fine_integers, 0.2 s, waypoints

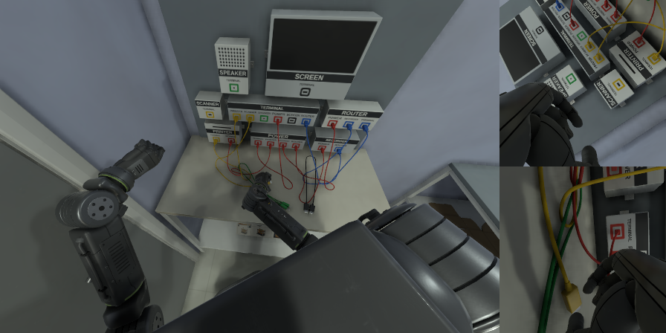R 455 -278 868, 2 -65 -76, 97 -16 16, 14, tips 14 21 90, 14 58 92, 6 37 62, -8 34 56, -18 33 50. L 539 98 1179, 98 5 -18, -5 100 0, 14, tips 14 -21 90, 14 -58 91, 5 -37 62, -8 -34 55, -18 -33 50. Base. Head -25 52. Camera 120 -32 1516, 56 -26 -79, -42 -91 0
45491,-27824,86824,19604,15760,-5633,1431,1397,2057,9046,1404,5844,9165,561,3653,6228,-830,3377,5567,-1778,3286,5023,53925,9782,117866,-469,17473,361,1390,1409,-2083,9040,1411,-5811,9138,519,-3656,6224,-806,-3396,5499,-1792,-3289,4994,0,0,0,-4344,9079

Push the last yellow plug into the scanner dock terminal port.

45906,-27889,85635,19543,15691,-5587,1432,1388,2069,9046,1398,5849,9160,563,3654,6158,-833,3396,5512,-1759,3327,4974,53961,9799,117849,-476,17456,356,1427,1368,-2121,9004,1408,-5791,9129,519,-3659,6236,-809,-3477,5425,-1776,-3291,4999,4,3,3,-4342,9079
